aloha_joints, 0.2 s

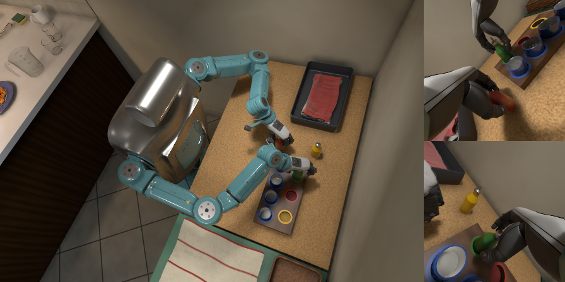R joints 94 6 -84 78 51 -69 54, 611 63 887, 3 1 -100, 93 38 3, 60, tips 15 9 125, 21 84 125, 4 84 125. L joints 66 48 -59 129 39 -88 60, 496 170 866, 2 0 -100, -99 14 -2, 32, tips 16 -21 124, 21 -67 125, 4 -68 125. Torso joints 212. Base. Camera 667 -333 1984, -36 31 -88, 88 43 -21
[1.150, 0.839, -1.030, 2.256, 0.677, -1.531, 1.047, 0.33, 0.016, -0.021, 0.124, 0.021, -0.067, 0.125, 0.004, -0.068, 0.125, 1.644, 0.111, -1.467, 1.361, 0.882, -1.196, 0.941, 0.62, 0.015, 0.009, 0.125, 0.021, 0.084, 0.125, 0.004, 0.084, 0.125, 0.212, 0.000, 0.000, 0.000]

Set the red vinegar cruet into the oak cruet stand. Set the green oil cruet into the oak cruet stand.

[1.160, 0.837, -1.022, 2.260, 0.691, -1.543, 1.045, 0.18, 0.016, -0.031, 0.122, 0.020, -0.062, 0.125, 0.004, -0.064, 0.124, 1.680, 0.112, -1.460, 1.363, 0.920, -1.214, 0.934, 0.62, 0.015, 0.009, 0.125, 0.021, 0.084, 0.125, 0.004, 0.084, 0.126, 0.213, 0.000, 0.000, 0.000]
